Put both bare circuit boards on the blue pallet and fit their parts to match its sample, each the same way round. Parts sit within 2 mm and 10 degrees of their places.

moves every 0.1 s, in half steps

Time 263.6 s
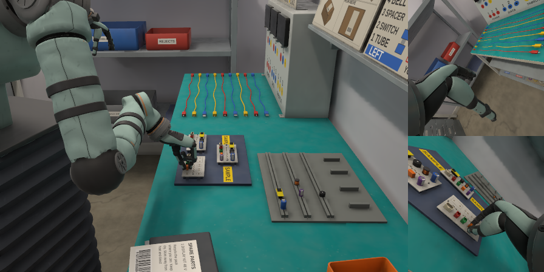C524 R488617463509600503599491495000t512533605i514547606m506537558e454576388 L412562571500600500461500408081t513510603i518411604m503411605e345556524

hold
R498498499
R498500499t502505498e508498501
hold
hold
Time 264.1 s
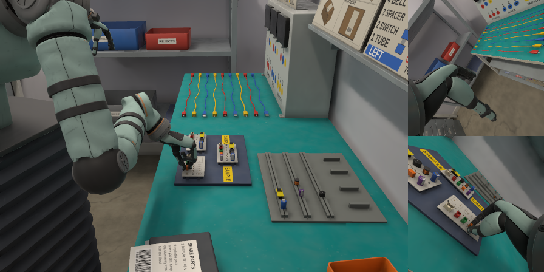C524 R488618463509600503599491495000t513533605i514547606m506537558e455575388 L412562571500600500461500408081t513510603i518411604m503411605e345556524

hold
hold
hold
hold
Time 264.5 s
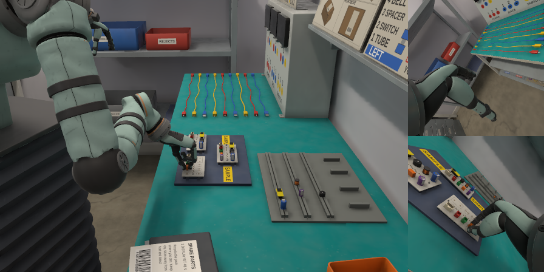C524 R488618463509600503599491495000t513533605i514547606m506537558e455575388 L412562571500600500461500408081t513510603i518411604m503411605e345556524

hold
hold
hold
Rt500503499i500496499
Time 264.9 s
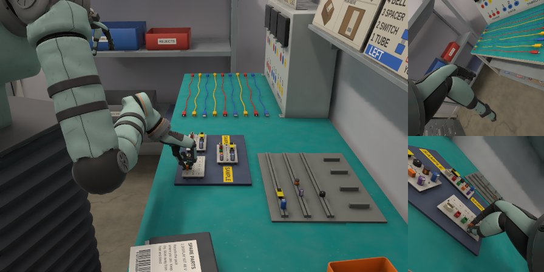C524 R488618463509600503599491495000t513533605i514547606m506537558e455575388 L412562571500600500461500408081t513510603i518411604m503411605e345556524

Rt500501500i500499500
Rt500499500i500501500
Rt500498500i500501500
Rt500497500i500502500
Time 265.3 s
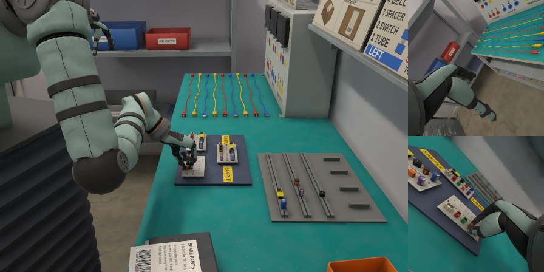C524 R488618463509600503599491495000t513532605i513549606m506537558e455575388 L412562571500600500461500408081t513510603i518411604m503411605e345556524

Rt500497500i500502500
Rt500492500i500506499m500500501
Rt500489499i500507499m500500502
Rt499488500m500499503
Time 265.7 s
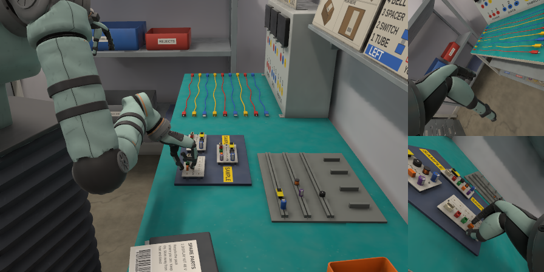C524 R488618463509600503599491495007t513526604i513554605m506537559e455575388 L412562571500600500461500408081t513510603i518411604m503411605e345556524

Rt499496500i499503500m500500502
R498494499m500500502
R498484499t500502500
R501474498
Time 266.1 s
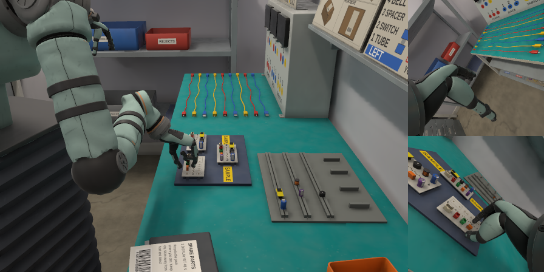C524 R488616463509600503599491495012t512522604i513557605m506536562e455576388 L412562571500600500461500408081t513510603i518411604m503411605e345556524

R506464496i500499500
R516460491t500501500
R538468480499500502500e522488487
R563478470e542474475
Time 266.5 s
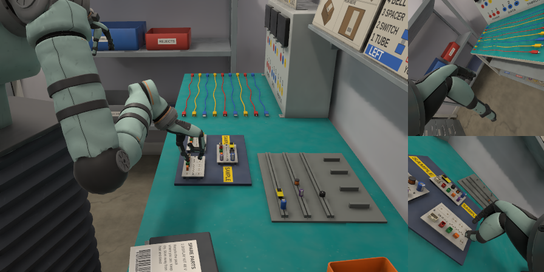C524 R494609461508600502600492496011t513522604i513556605m506536562e456575387 L412562571500600500461500408081t513510603i518411604m503411605e345556524

R583488461499500502500e553462467
R597494454499500504500e559454463
R602496451499500504500e558450465
R601496453499500504500e554448469
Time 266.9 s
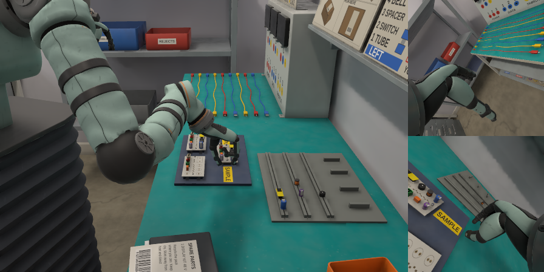C524 R513608452505600502600495496011t513523604i513556605m506536562e469565379 L412562571500600500461500408081t513510603i518411604m503411605e345556524

R600496452e550448476
R600494452499500502500
R599494454499498504500
R594496455
